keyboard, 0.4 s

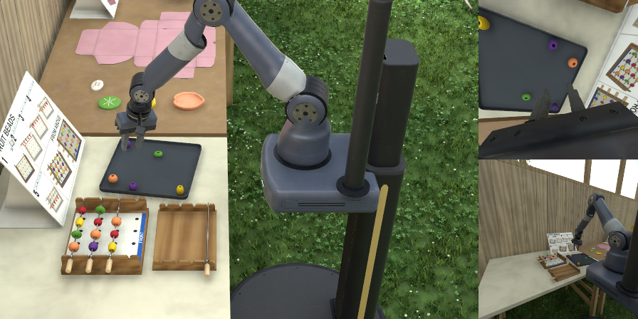R -294 1255 1736, -23 97 12, -87 -14 -47, 34. Base. Camera 1376, 1 60 80, 100 -2 0

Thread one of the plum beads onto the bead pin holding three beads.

> a27 f11 w65 i14 q5 j5
